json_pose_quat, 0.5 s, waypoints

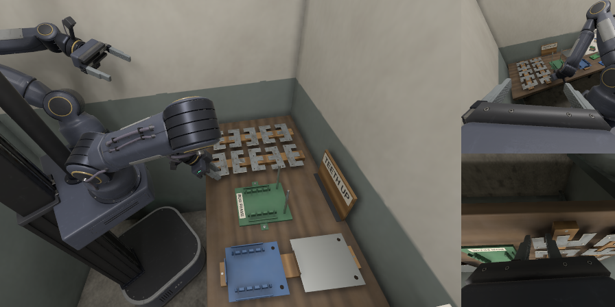R 365 -283 877, 45 -28 -85, 52 85 0, 30. L 263 61 1241, 53 -74 -43, -84 -52 -14, 110. Base. Camera 95 -754 1508, 42 57 -70, 75 -66 -8
{"right": {"position": [0.365, -0.283, 0.877], "rotation": [0.265, 0.260, 0.925, -0.075], "gripper": 0.030}, "left": {"position": [0.263, 0.061, 1.241], "rotation": [0.208, 0.720, -0.441, 0.494], "gripper": 0.110}, "base": [0.000, 0.000, 0.000]}

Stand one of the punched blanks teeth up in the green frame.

{"right": {"position": [0.367, -0.283, 0.872], "gripper": 0.000}, "left": {"rotation": [0.208, 0.719, -0.441, 0.495]}}
